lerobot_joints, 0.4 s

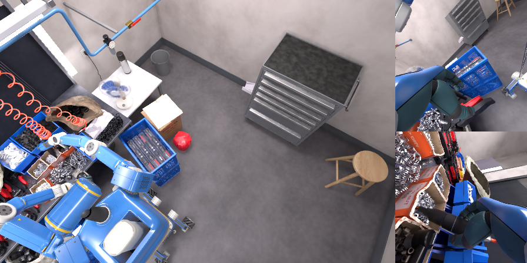R joints 81 19 -88 27 -33 22 85, 850 -15 140, 63 1 -78, 27 93 23, 36, tips 15 20 124, 22 71 125, 5 71 125. L joints 122 36 -141 119 65 14 31, 417 12 101, 0 0 -100, 3 100 0, 54, tips 15 -12 124, 21 -81 126, 4 -82 125. Torso joints 560. Base. Camera -360 -236 1559, 25 -33 -91, -81 -59 -1
{"right_j1.pos": 81.1, "right_j2.pos": 18.8, "right_j3.pos": -88.3, "right_j4.pos": 27.3, "right_j5.pos": -33.4, "right_j6.pos": 21.8, "right_j7.pos": 85.3, "right_grip.pos": 38, "right_thumb_x.pos": 15.2, "right_thumb_y.pos": 19.8, "right_thumb_z.pos": 124.4, "right_index_x.pos": 21.9, "right_index_y.pos": 71.0, "right_index_z.pos": 125.2, "right_middle_x.pos": 4.9, "right_middle_y.pos": 70.9, "right_middle_z.pos": 124.5, "left_j1.pos": 121.6, "left_j2.pos": 35.8, "left_j3.pos": -141.4, "left_j4.pos": 118.9, "left_j5.pos": 64.7, "left_j6.pos": 13.8, "left_j7.pos": 31.2, "left_grip.pos": 56, "left_thumb_x.pos": 15.3, "left_thumb_y.pos": -12.5, "left_thumb_z.pos": 124.3, "left_index_x.pos": 20.8, "left_index_y.pos": -81.4, "left_index_z.pos": 125.5, "left_middle_x.pos": 4.3, "left_middle_y.pos": -81.5, "left_middle_z.pos": 125.3, "t1.pos": 559.8, "forward.pos": 0.0, "left.pos": 0.0, "turn_left.pos": 0.0}

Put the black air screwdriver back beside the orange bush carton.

{"right_j1.pos": 78.8, "right_j2.pos": 16.2, "right_j3.pos": -83.0, "right_j4.pos": 20.3, "right_j5.pos": -29.6, "right_j6.pos": 27.0, "right_j7.pos": 83.4, "right_grip.pos": 22, "right_thumb_x.pos": 17.8, "right_thumb_y.pos": 42.8, "right_thumb_z.pos": 118.3, "right_index_x.pos": 20.6, "right_index_y.pos": 58.1, "right_index_z.pos": 122.1, "right_middle_x.pos": 4.1, "right_middle_y.pos": 64.8, "right_middle_z.pos": 122.7, "left_j1.pos": 121.5, "left_j2.pos": 36.0, "left_j3.pos": -141.3, "left_j4.pos": 119.1, "left_j5.pos": 64.8, "left_j6.pos": 13.6, "left_j7.pos": 31.0, "left_grip.pos": 57, "left_thumb_x.pos": 15.5, "left_thumb_y.pos": -12.1, "left_thumb_z.pos": 124.4, "left_index_x.pos": 20.8, "left_index_y.pos": -81.4, "left_index_z.pos": 125.5, "left_middle_x.pos": 4.2, "left_middle_y.pos": -81.3, "left_middle_z.pos": 124.8, "t1.pos": 559.9, "forward.pos": -0.1, "left.pos": 0.1, "turn_left.pos": 0.0}
